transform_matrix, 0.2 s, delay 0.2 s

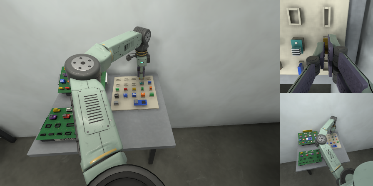R 833 -194 38, 0 0 -100, 98 -21 0, 4. Base. Camera 234 -21 528, 67 -18 -72, -26 -96 0
matrix: 0.207 0.978 0.002 0.833 0.978 -0.207 0.003 -0.194 0.003 0.001 -1.000 0.038; gripper: 0.004
base: 0.000 0.000 0.000

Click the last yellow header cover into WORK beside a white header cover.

matrix: 0.208 0.978 0.002 0.823 0.978 -0.208 0.002 -0.179 0.003 0.002 -1.000 0.083; gripper: 0.000
